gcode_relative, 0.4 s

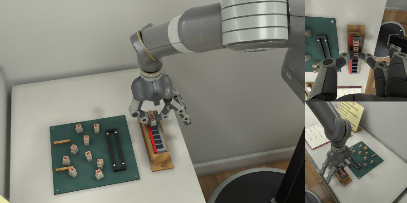R 465 -197 79, -4 1 -100, -99 12 4, 8, tips 0 -18 175, 30 96 176, 0 14 178, -30 95 176. Camera 749 579 1001, -24 -65 -72, -94 33 1

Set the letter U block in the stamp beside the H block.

G91 G1 X0.2 Y0.1 Z-3.8 A0.0 B0.0 C0.0 S0.0
M100 (thumb) 0.0 -5.4 1.8
M100 (middle) 0.0 8.9 4.0
